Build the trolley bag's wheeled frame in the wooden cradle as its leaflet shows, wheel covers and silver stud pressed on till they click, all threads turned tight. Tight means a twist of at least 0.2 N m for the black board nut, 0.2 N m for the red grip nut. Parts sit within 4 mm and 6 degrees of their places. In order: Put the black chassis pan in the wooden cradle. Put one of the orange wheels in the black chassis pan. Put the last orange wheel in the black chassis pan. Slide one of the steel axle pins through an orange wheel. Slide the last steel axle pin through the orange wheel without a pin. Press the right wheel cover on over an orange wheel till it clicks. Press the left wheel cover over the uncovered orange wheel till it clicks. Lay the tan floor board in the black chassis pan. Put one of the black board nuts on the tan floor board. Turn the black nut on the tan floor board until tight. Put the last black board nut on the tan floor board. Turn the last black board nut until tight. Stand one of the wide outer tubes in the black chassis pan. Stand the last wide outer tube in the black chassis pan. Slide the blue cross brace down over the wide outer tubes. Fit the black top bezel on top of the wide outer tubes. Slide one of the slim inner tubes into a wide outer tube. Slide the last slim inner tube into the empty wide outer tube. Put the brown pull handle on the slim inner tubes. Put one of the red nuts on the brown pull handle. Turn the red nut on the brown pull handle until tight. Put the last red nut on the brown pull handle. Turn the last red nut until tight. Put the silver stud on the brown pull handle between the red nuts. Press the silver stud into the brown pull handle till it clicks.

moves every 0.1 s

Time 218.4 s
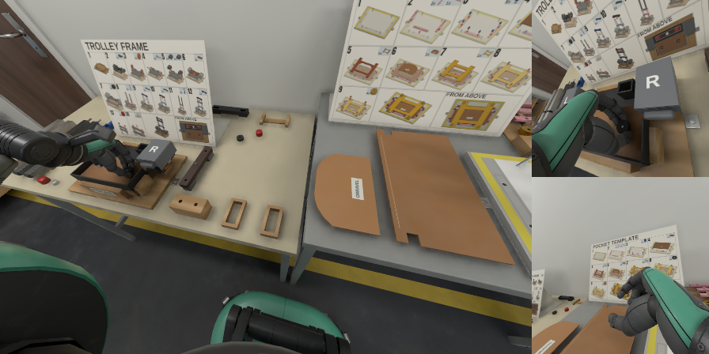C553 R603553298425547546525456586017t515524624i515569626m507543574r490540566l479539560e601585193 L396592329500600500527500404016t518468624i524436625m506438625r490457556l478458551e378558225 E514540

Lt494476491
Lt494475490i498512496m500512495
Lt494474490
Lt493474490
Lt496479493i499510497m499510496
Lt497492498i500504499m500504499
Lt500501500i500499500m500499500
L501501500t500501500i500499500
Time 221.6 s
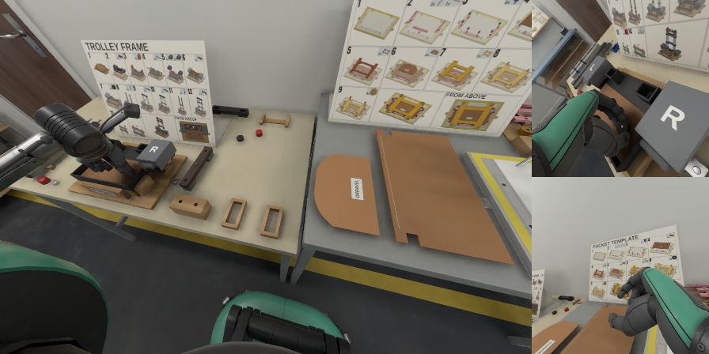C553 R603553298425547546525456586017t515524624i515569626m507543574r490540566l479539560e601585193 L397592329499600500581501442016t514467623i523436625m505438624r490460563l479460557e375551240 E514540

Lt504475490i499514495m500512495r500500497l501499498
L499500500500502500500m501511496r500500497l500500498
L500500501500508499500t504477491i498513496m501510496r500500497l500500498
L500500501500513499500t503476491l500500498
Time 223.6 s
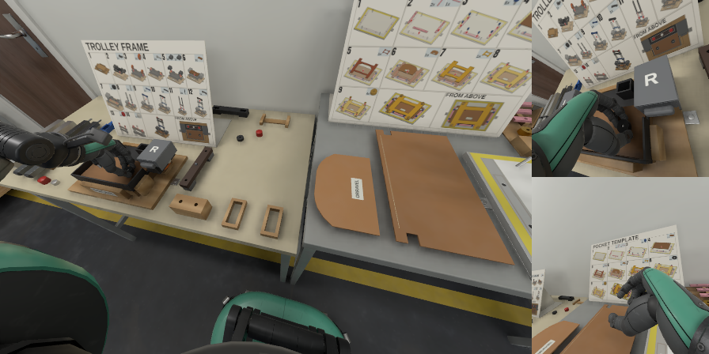C553 R603553298425547546525456586017t515524624i515569626m507543574r490540566l479539560e601585193 L396592329500600500523500403014t520467623i524436625m505441624r490457556l478458551e378558224 E514540

Lt494481493i498511497m501505498
Lt497493498i499504499m500502499
Lt501500500i500499500m500499500
Lt500501500i500499500
Lt499501500i500498500m500498500
L502501501t499502500i500498500m500497500
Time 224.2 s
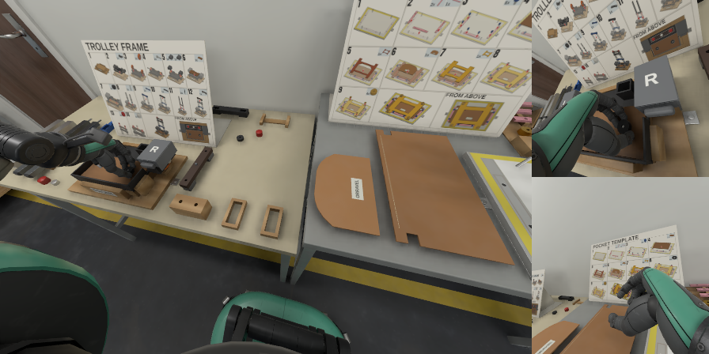C553 R603553298425547546525456586017t515524624i515569626m507543574r490540566l479539560e601585193 L396592329500600500522500403018t522470624i524435625m505440624r490457556l478458551e378558224 E514540

Lt498505499i500494500m500493500r500500501l500500501
Lt495506500i500493500m501491501r500500503l500502504
Lt495505501i500492501m502492502r500501503l500501503
Lt496502501i500494501m501497501r500502506l501502505
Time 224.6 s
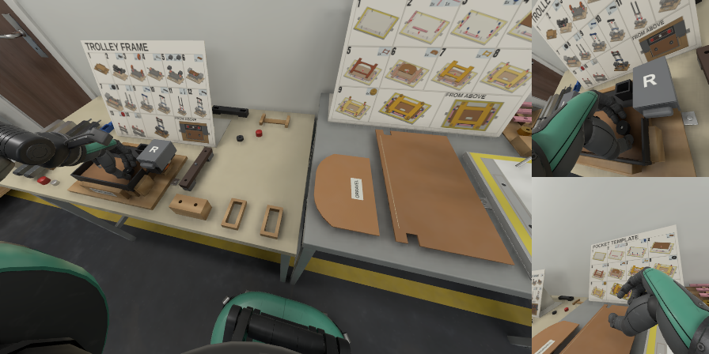C553 R603553298425547546525456586017t515524624i515569626m507543574r490540566l479539560e601585193 L396592329500600500522500402031t518476624i524429625m506430625r490458558l478459554e378558224 E514540

L500500500t497501501i500497501r500502508l501502506
L500496500t498497500i500501500m500501500
L500490500t499493498i500504499m500503499r500500501l500500501
L500483500t500501500i500503500m501500500r500500501l500500501
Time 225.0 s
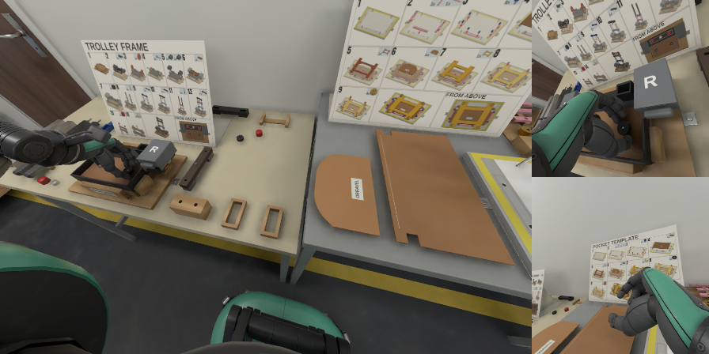C553 R603553298425547546525456586017t515524624i515569626m507543574r490540566l479539560e601585193 L397590329500600500522500402028t515473624i524428625m506431625r490460566l479461559e378558224 E514540

L500480500i500502500m500499500
L500479500
L500480500
L500487500
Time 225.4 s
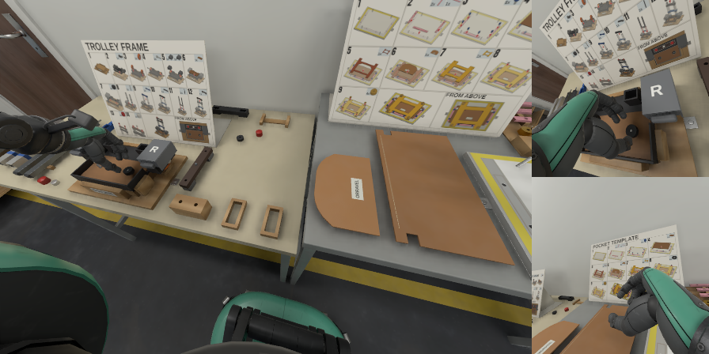C553 R603553298425547546525456586017t515524624i515569626m507543574r490540566l479539560e601585193 L397582329500600500522500402031t515476624i524430625m506430625r490460566l479461560e377557226 E514540

hold
hold
hold
L500490500
L500480500
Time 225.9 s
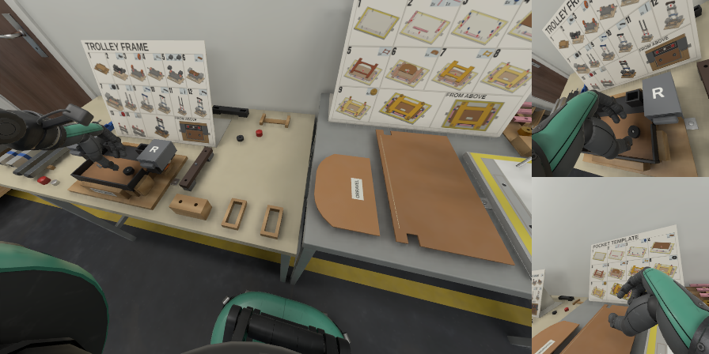C553 R603553298425547546525456586017t515524624i515569626m507543574r490540566l479539560e601585193 L397580329500600500522500402031t515476625i524430625m506430625r490460566l479461560e377557227 E514540

L500471500
L500470500e496491511
L499473500
L500480500
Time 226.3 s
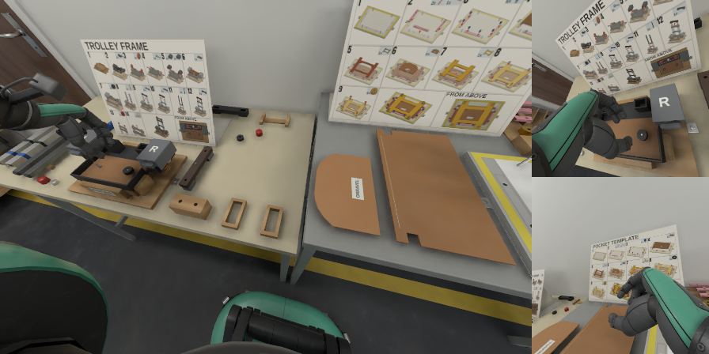C553 R603553298425547546525456586017t515524624i515569626m507543574r490540566l479539560e601585193 L397568329500600500522500402031t515476625i524430625m506430625r490460566l479461560e376554231 E514540

L500488500
hold
hold
hold
B500501500
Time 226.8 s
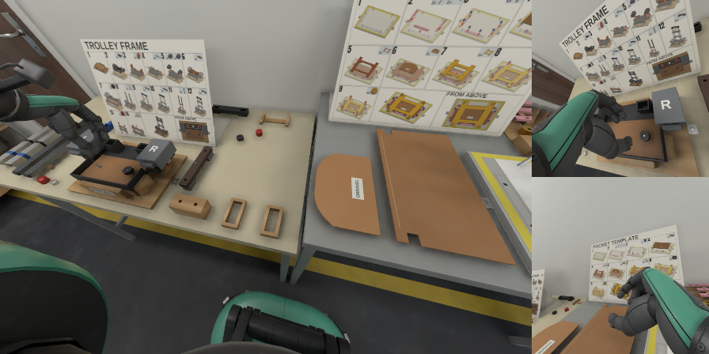C553 R603553298425547546525456586017t515524624i515569626m507543574r490540566l479539560e601585193 L397565329500600500522500402031t515476625i524430625m506430625r490460566l479461560e375553232 E514540

B500504500
B500509500
B500514500
B500519500
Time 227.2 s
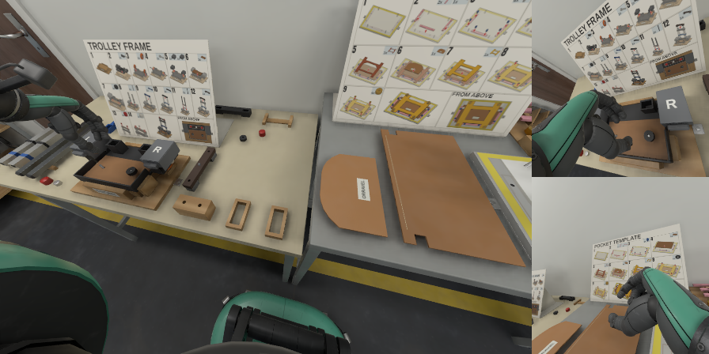C553 R603553298425547546525456586017t515524624i515569626m507543574r490540566l479539560e602585192 L397565329500600500522500402031t515476625i524430625m506430625r490460566l479461560e376553232 E514540

B500524500
B500530500
B500534500
B500538500
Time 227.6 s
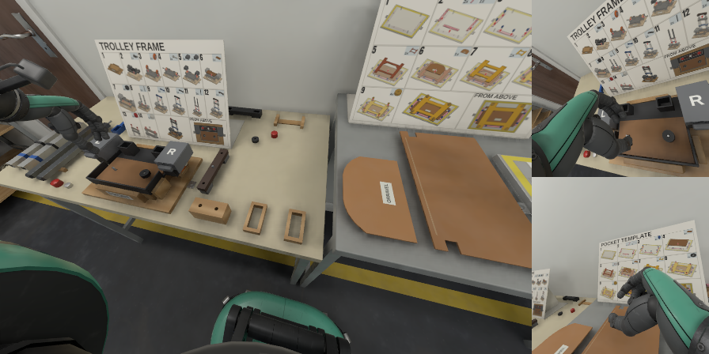C553 R603553298425547546525456586017t515524624i515569626m507543574r490540566l479539560e603585192 L397565329500600500522500402031t515476625i524430625m506430625r490460566l479461560e377553232 E514540

B500542501
B500547501
B500551500
B500554500
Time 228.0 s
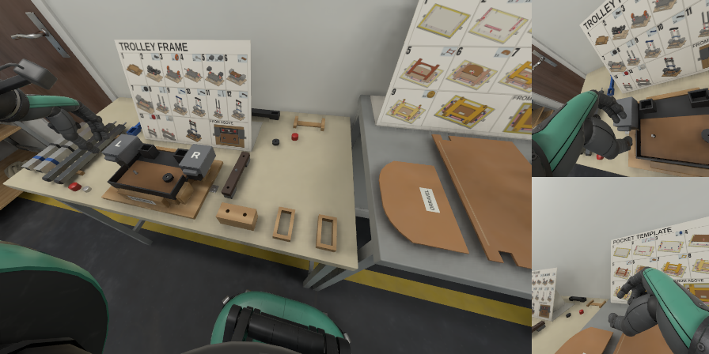C553 R603553298425547546525456586017t515524624i515569626m507543574r490540566l479539560e603585192 L397565329500600500522500402031t515476625i524430625m506430625r490460566l479461560e378553231 E514540

B500557500
B500560500
B500563500
B499566501
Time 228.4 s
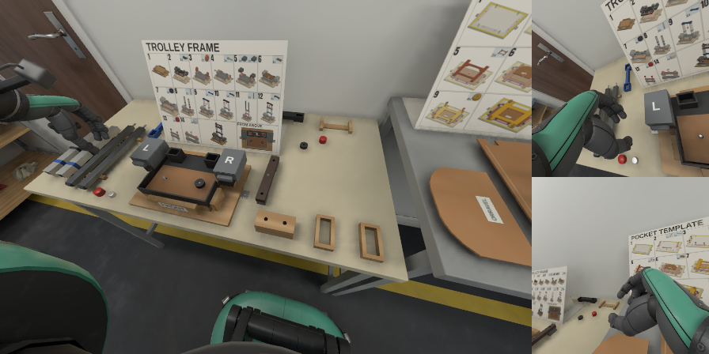C553 R603553298425547546525456586017t515524624i515569626m507543574r490540566l479539560e604585192 L397565329500600500522500402031t515476625i524430625m506430625r490460566l479461560e378553231 E514540

B499568501
B500569500
B500570500
B500571500
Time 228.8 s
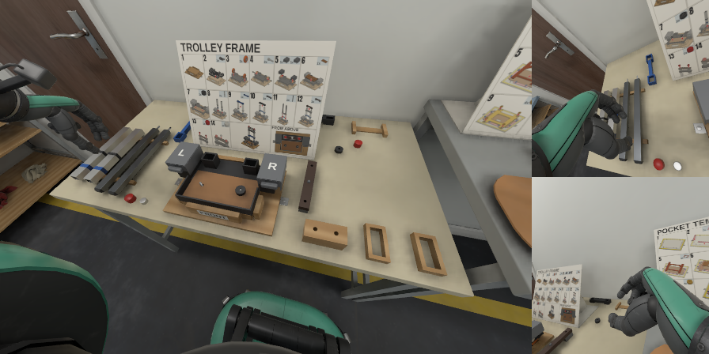C553 R603553298425547546525456586017t515524624i515569626m507543574r490540566l479539560e604585192 L397565329500600500522500402031t515476625i524430625m506430625r490460566l479461560e379553231 E514540

B500572500
B500572500
B500572501
B500571501
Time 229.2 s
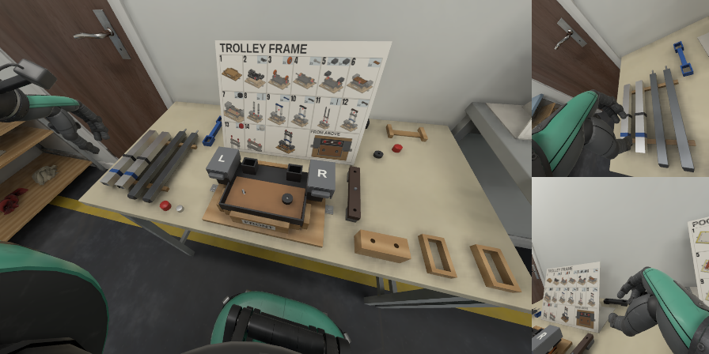C553 R603553298425547546525456586017t515524624i515569626m507543574r490540566l479539560e604585192 L397565329500600500522500402031t515476625i524430625m506430625r490460566l479461560e379553231 E514540

B500570500
B500569500
B500567500
B500565501
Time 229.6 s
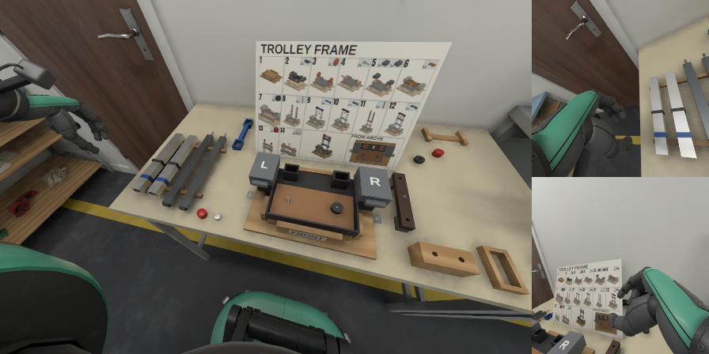C553 R603553298425547546525456586017t515524624i515569626m507543574r490540566l479539560e604585192 L397565329500600500522500402031t515476625i524430625m506430625r490460566l479461560e379553231 E514540

B500563500
B500560501
B500557500
B499554501
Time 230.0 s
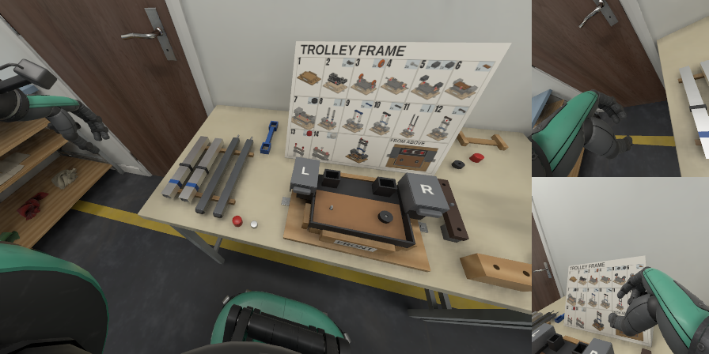C553 R603553298425547546525456586017t515524624i515569626m507543574r490540566l479539560e604585192 L397565329500600500522500402031t515476625i524430625m506430625r490460566l479461560e378553231 E514540

B500550500
B500546500
B500542500
B499538500
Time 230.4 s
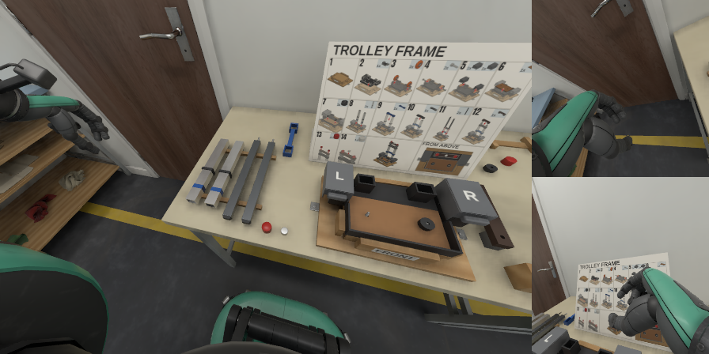C553 R603553298425548546525456586017t515524624i515569626m507543574r490540566l479539560e603585192 L397565329500600500522500402031t515476625i524430625m506430625r490460566l479461560e377553231 E514540

B500533500
B500529500
B500524500
B500519500
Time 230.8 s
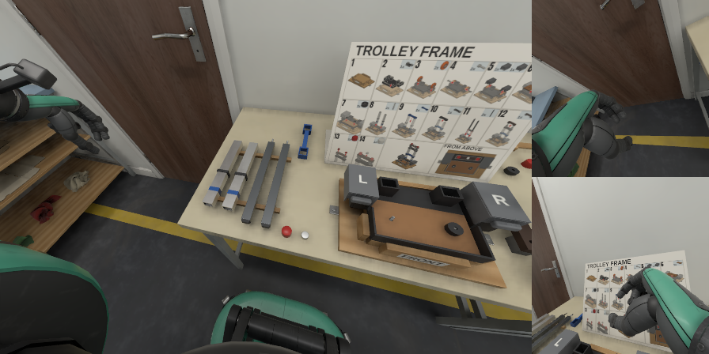C553 R603553298425548546525456586017t515524624i515569626m507543574r490540566l479539560e602585192 L397566329500600500522500402031t515476625i524430625m506430625r490460566l479461560e377553232 E514540

B500514500
B500509500
hold
hold
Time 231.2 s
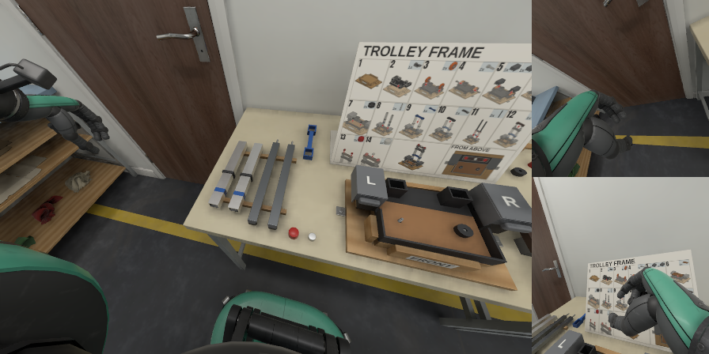C553 R603553298425548546525456586017t515524624i515569626m507543574r490540566l479539560e601585192 L397565329500600500522500402031t515476625i524430625m506430625r490460566l479461560e376553232 E514540

hold
hold
hold
E498500
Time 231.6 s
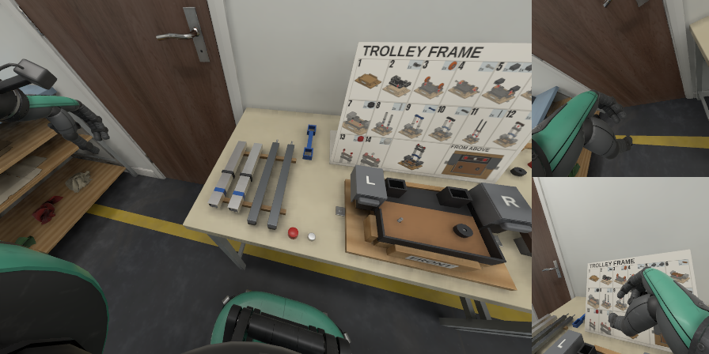C553 R603553298425547546525456586017t515524624i515569626m507543574r490540566l479539560e601585193 L397565329500600500522500402031t515476625i524430625m506430625r490460566l479461560e375553232 E514540

E483499
E456496
E421492
E388489
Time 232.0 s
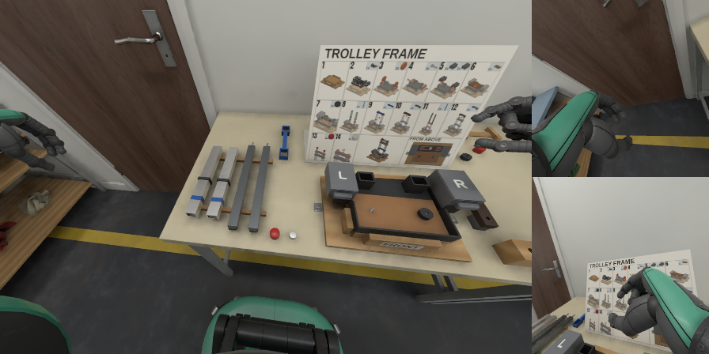C553 R589553315418547531509456590017t515524624i515569626m507543574r490540566l479539560e606585211 L380565308500600500539500408031t515476625i524430625m506430625r490460566l479461560e377553209 E504539

E365486
E356486
E362486
E383489
